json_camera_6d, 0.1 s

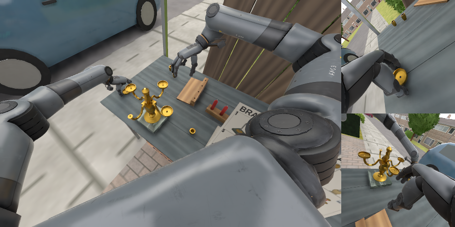R 63 -200 565, -14 72 68, -97 5 -24, 67, tips 17 5 124, 27 88 125, 6 89 125, -13 40 67. L -298 -153 760, -1 51 86, -60 68 -41, 67, tips 17 -4 124, 27 -88 125, 6 -88 125, -13 -40 66. Base. Head -23 59. Camera 590, 0 -51 -86
{"right": {"position": [0.063, -0.200, 0.565], "rotation": [0.208, 0.689, -0.694, -0.969, 0.045, -0.245], "gripper": 0.067, "thumb": [0.017, 0.005, 0.124], "index": [0.027, 0.088, 0.125], "middle": [0.006, 0.089, 0.125], "ring": [-0.013, 0.040, 0.067]}, "left": {"position": [-0.298, -0.153, 0.760], "rotation": [0.797, 0.522, -0.304, -0.604, 0.683, -0.411], "gripper": 0.067, "thumb": [0.017, -0.004, 0.124], "index": [0.027, -0.088, 0.125], "middle": [0.006, -0.088, 0.125], "ring": [-0.013, -0.040, 0.066]}, "base": [0.000, 0.000, 0.000], "head": [-0.400, 1.032]}

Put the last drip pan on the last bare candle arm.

{"right": {"position": [0.063, -0.200, 0.564], "rotation": [0.208, 0.689, -0.694, -0.969, 0.045, -0.245], "gripper": 0.067, "thumb": [0.017, 0.005, 0.124], "index": [0.027, 0.088, 0.125], "middle": [0.006, 0.088, 0.125], "ring": [-0.013, 0.040, 0.067]}, "left": {"position": [-0.298, -0.152, 0.759], "rotation": [0.797, 0.521, -0.305, -0.604, 0.683, -0.411], "gripper": 0.064, "thumb": [0.017, -0.007, 0.124], "index": [0.027, -0.086, 0.125], "middle": [0.006, -0.084, 0.125], "ring": [-0.013, -0.040, 0.067]}, "base": [0.000, 0.000, 0.000], "head": [-0.400, 1.032]}
